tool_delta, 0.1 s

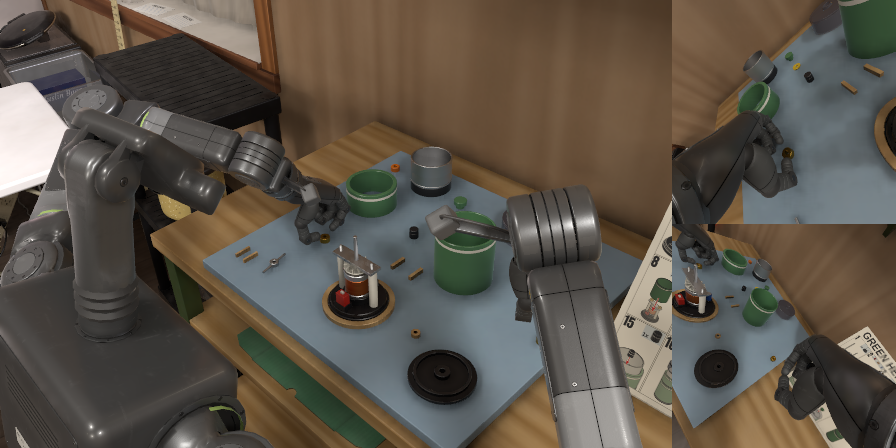R 187 561 586, -1 100 0, 33 0 94, 0, tips 18 38 105, 19 54 107, 7 44 73, -10 40 66, -21 39 59. L -64 719 955, 0 100 0, -74 0 -67, 12, tips 18 -28 106, 17 -67 107, 6 -44 74, -10 -40 66, -21 -39 60. Base. Camera 745, -4 59 81, 100 6 0

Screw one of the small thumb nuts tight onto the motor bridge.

R500500500500500500501t500500502i500503501m500500501r500500501l500500501 L501500506500500500499t500500499i500500500m500500500r500500500l500500500 B500500500
